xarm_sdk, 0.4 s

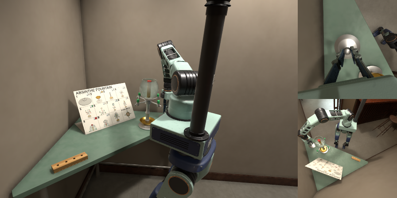R 357 -498 59, 0 0 -100, -81 58 0, 25. Base. Camera -226 706 658, 50 -80 -35, -84 -54 5
arm.set_servo_cartesian([356.7, -498.3, 58.6, -179.8, -0.1, -125.6])
arm.set_gripper_position(154)
base.move(0.0, 0.0, 0.0)

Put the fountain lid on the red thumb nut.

arm.set_servo_cartesian([356.7, -498.3, 76.1, -179.7, -0.1, -125.5])
arm.set_gripper_position(0)
base.move(-0.1, 0.0, 0.0)
